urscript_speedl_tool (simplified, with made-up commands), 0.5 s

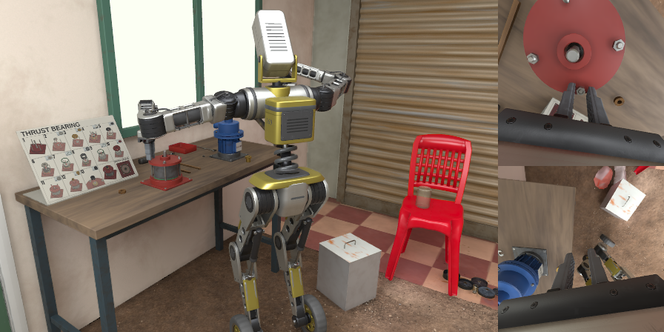R 186 329 2033, 0 100 0, 95 0 -30, 24. L -418 471 1601, 0 100 0, -22 0 -98, 20. Base. Camera 591, 0 31 95, 100 0 0

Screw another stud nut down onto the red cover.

right: speedl(in_tool([0.000, 0.000, 0.000, 0.00, 0.00, 0.00]), a=5)
right: rq_move(200)
left: speedl(in_tool([0.000, 0.000, 0.000, 0.00, 0.00, -2.16]), a=5)
left: rq_move(208)
set_base([0.000, 0.000, 0.000])
